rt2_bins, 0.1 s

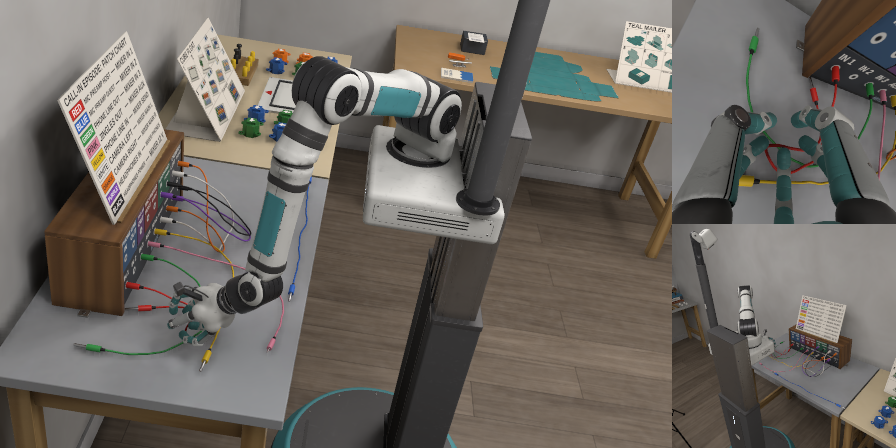R 511 292 74, 66 -25 -71, -54 -81 -22, 39, tips 0 -28 146, 26 -9 147, 16 22 146, -16 22 146, -27 -9 146. Camera 221 1493 1169, 0 -84 -55, -99 -8 13

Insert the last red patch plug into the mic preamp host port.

0 128 127 122 128 128 128 192 128 128 128 128 128 128 128 128 128 128 128 128 128 128 128
